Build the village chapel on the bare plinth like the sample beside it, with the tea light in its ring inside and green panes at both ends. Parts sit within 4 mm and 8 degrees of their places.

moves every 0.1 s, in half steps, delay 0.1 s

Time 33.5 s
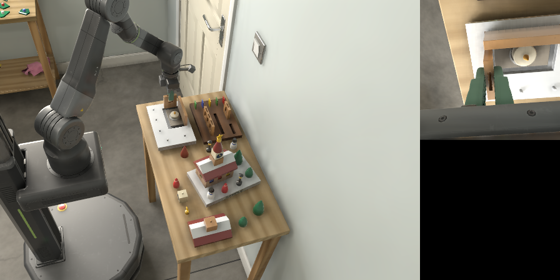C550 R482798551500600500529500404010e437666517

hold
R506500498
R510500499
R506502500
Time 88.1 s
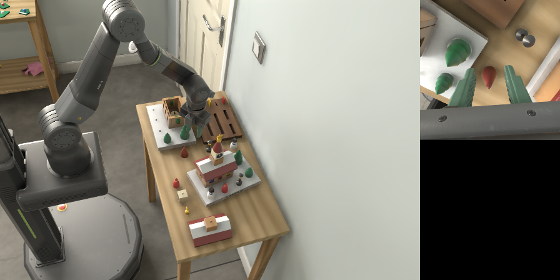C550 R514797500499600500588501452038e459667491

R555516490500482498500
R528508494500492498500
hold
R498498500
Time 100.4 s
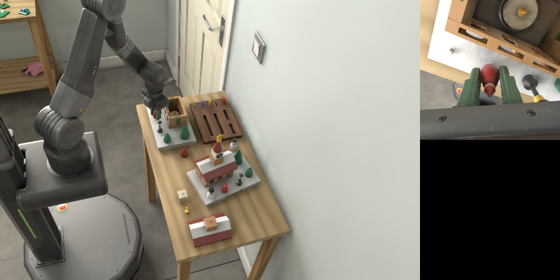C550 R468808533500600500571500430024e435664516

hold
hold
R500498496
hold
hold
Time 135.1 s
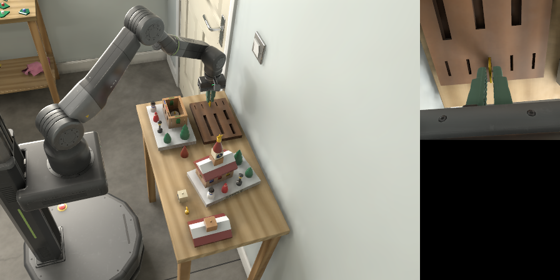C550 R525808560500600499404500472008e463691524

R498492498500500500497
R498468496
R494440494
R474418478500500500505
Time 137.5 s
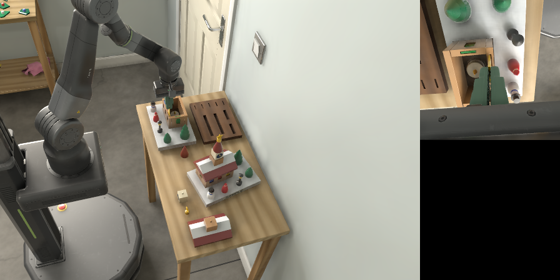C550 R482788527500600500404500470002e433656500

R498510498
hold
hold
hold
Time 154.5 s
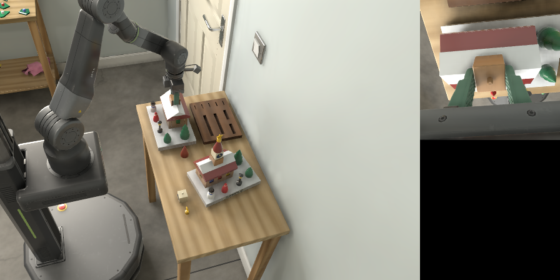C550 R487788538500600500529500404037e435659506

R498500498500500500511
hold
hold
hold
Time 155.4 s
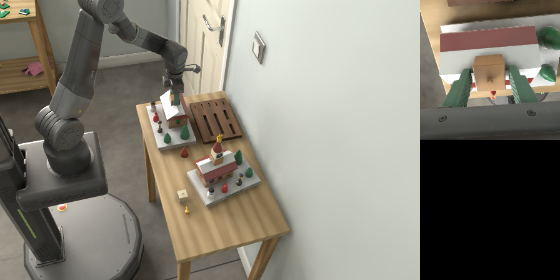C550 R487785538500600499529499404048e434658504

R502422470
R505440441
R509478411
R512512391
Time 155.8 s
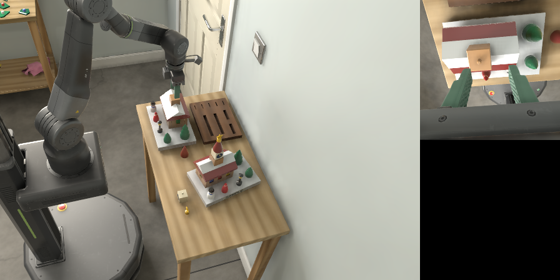C550 R488772529500600500529500404048e428652493

R513532385500498500500
R513542383
R513546385
R513546385
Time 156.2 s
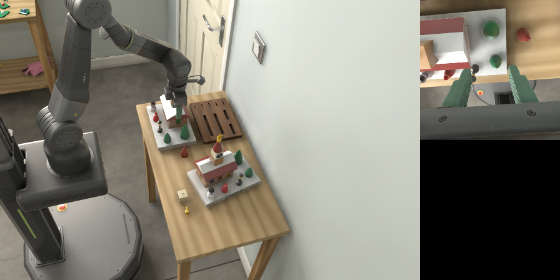C550 R492779504500600500530500405048e434652485

R513544385
R513544385
R513544385
R515544384
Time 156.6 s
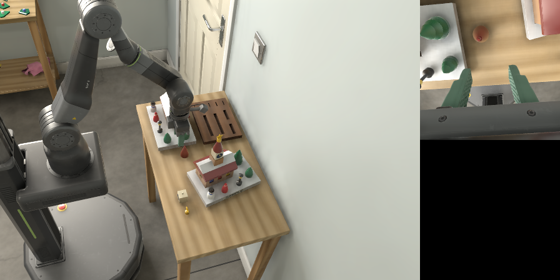C550 R495789479499600500530501405048e444655477

R515546384
R513546385
R513542389500498498500
R513536405
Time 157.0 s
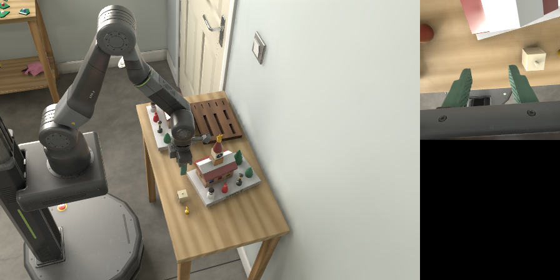C550 R498799454500600501530501405048e456661465

R508528425498500500500
R504518454
R501508482
R500500498
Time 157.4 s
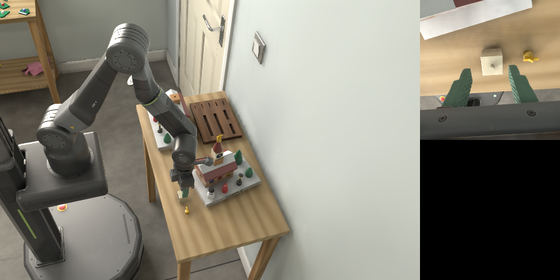C550 R500805440500600501530501405048e461664459

hold
hold
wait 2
R496498502
hold
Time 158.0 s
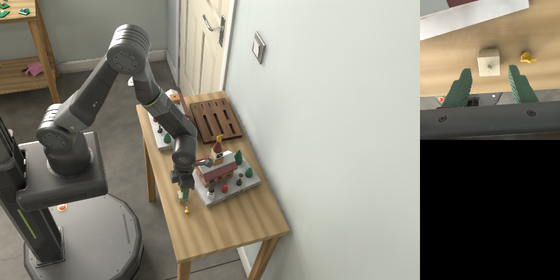C550 R500805440500600500530500405048e461664459

R498498502
hold
hold
R498526500
R498552502500502500500
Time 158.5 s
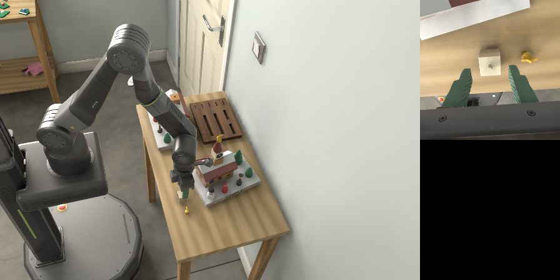C550 R500805440500600500530500405048e463665459

R498552502
R498536500500500498475
R498518500
hold
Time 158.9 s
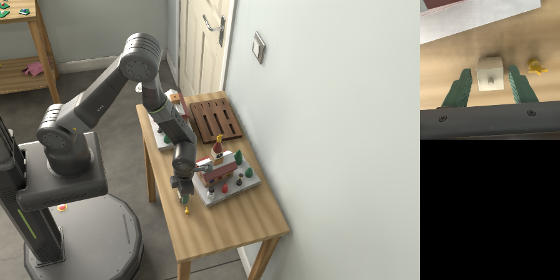C550 R500815440500600500530500405048e469671458

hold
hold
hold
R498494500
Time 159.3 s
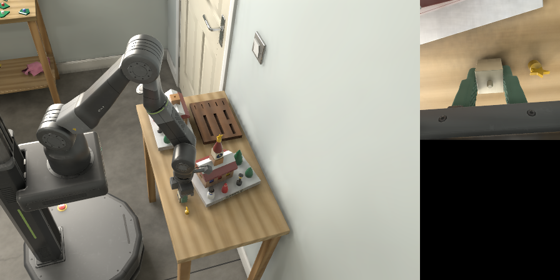C550 R500815440500600500530500405031e469671458

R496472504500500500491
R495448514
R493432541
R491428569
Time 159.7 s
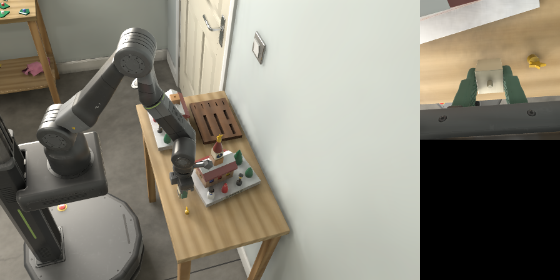C550 R499806444500600500530500405032e461664462

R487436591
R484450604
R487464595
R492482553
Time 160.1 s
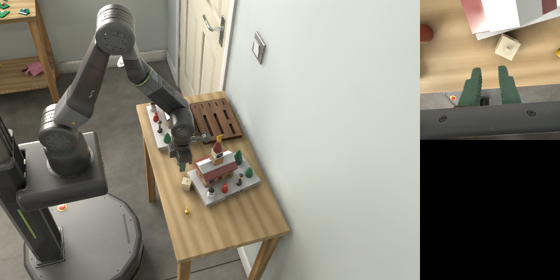C550 R497794465500600499530499405022e449657473

R497496514
hold
R498500496500502500526
R501510486500514496500
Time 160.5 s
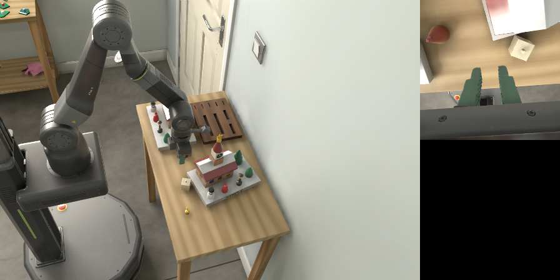C550 R496794466500600500529500404022e448657474

R506524471499530492500
R509534457501546490500
R510538451501554488500
R509532457501544490500
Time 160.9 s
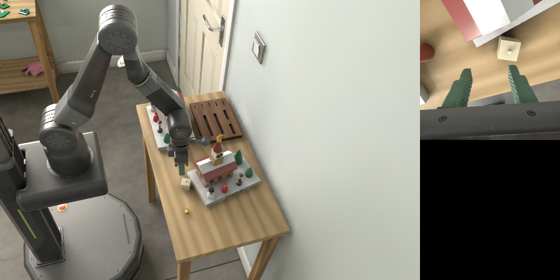C550 R499801458507600499498499400048e454660470

R504524470502526494500
R501512484
hold
R498498500500500500500
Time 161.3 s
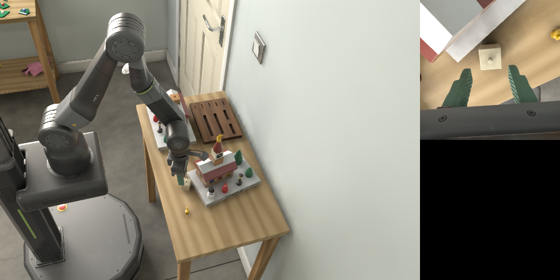C550 R499804454509600499486500401048e458662468

R498498500
hold
R500502500
R502518498
R504534496500502498500
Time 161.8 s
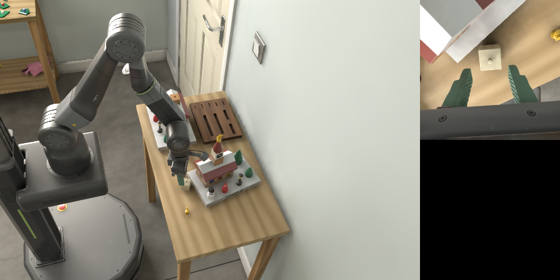C550 R500805454509600499486500401048e458662468

R502536498
R500526500500500500476
R500512500
hold
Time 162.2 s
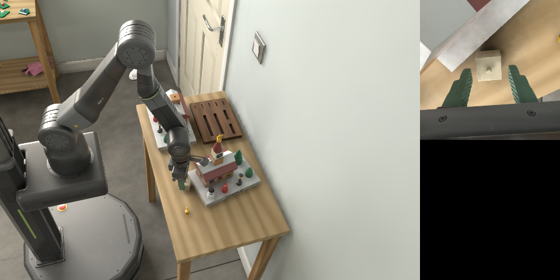C550 R501812453509600499485500401048e465667468

hold
hold
hold
R498494500
R498470500500500500491
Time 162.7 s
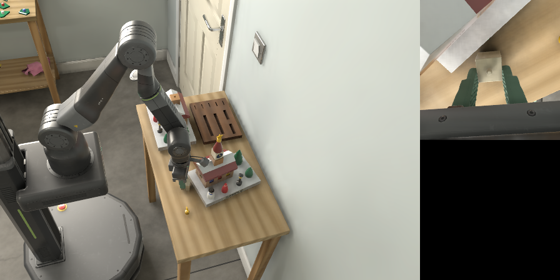C550 R501812453510600499485500401031e465667468

R496440502
R495408510500498500500
R494392525500494500500
R490400555500488500500
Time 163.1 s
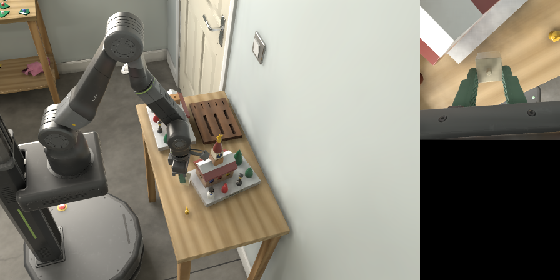C550 R500797455510600499487500401031e448656468

R485420585500484500500
R480444606500482500500
R479462616500480500500
R479472620500478500500
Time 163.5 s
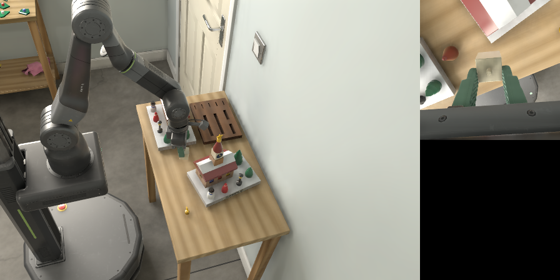C550 R497781474510599499499500400031e433650475

R477474622502478500500
R477472622502478502500
R477474622502480502500
R479474622502480500500
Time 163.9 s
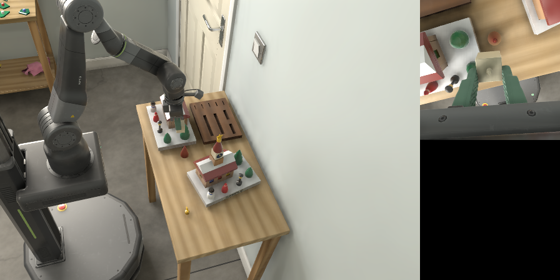C550 R492775501510600501515499401031e426649483

R479474620502482500500
R479478618502486500500
R481486612500488500500
R485504587
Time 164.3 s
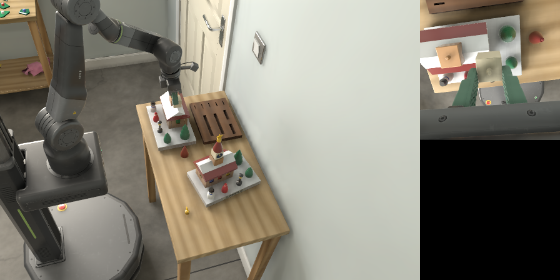C550 R487770527510599502527499404031e423650491

R491518559
R496514528
hold
hold
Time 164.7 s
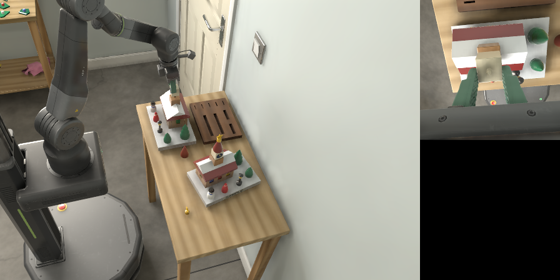C550 R485772538510600502529499404031e424652496

hold
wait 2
R500500496
R502500494
hold
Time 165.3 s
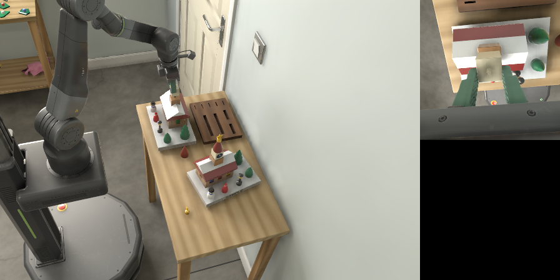C550 R485772538510600502529499404031e424652496

hold
hold
R498502500
R498506500
R498508498
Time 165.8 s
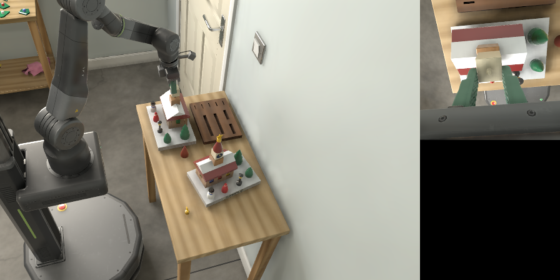C550 R486772537510600502529499404031e425652496

R500506498
R500506498
R500508498
R498510498
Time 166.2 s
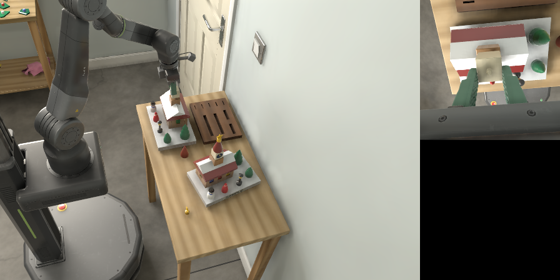C550 R486774537510600502529499404031e426652497

R498512498
hold
hold
hold
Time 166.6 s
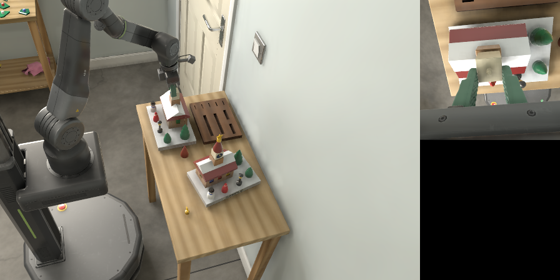C550 R486777537510600502529499404031e426653498

hold
hold
hold
hold
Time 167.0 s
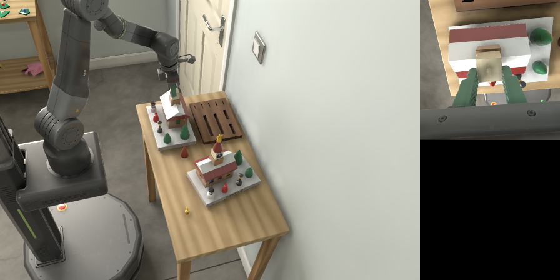C550 R486776537510600502529499404031e426653498

hold
R500500498502500500512
hold
hold
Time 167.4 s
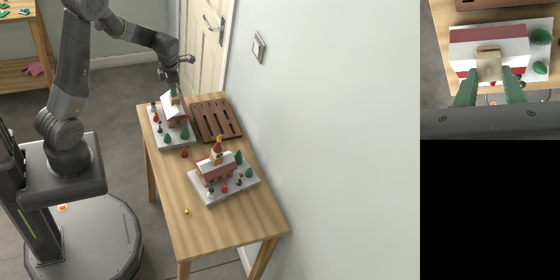C550 R486777537510599503529500404034e426653498

hold
R498486498
R500462496
R503448484
